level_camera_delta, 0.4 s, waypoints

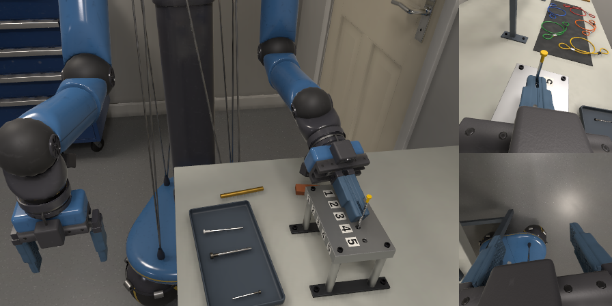R -256 517 387, 0 100 0, -98 0 -21, 94. L 216 460 435, 24 36 -90, -97 0 -25, 2. Camera 595, 1 61 79, 100 -1 0

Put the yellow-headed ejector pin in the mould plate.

R500500500 L500501501497500499498
